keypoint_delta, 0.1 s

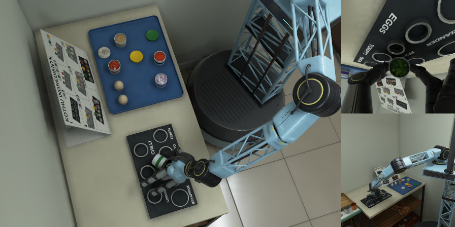R 61 1639 415, -53 78 32, -53 -1 -85, 47, tips 0 -33 175, 30 126 155, 0 37 178, -30 125 157. Camera 1702, 5 93 36, 100 -6 0

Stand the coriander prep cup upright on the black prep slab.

R498471492493499488508500513t500506499i500500500m500492499r500503497
